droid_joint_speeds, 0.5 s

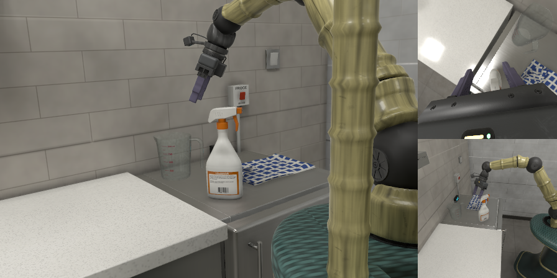R joints -9 34 15 71 13 61 -57, 617 259 302, 12 41 -91, 96 -29 0, 66. Torso joints 682. Camera -432 353 401, 97 -11 -21, -13 -99 -5

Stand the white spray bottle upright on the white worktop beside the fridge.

[0.22, -0.13, 0.01, 0.44, 0.09, -0.28, -0.14, 0.49, 0.000]
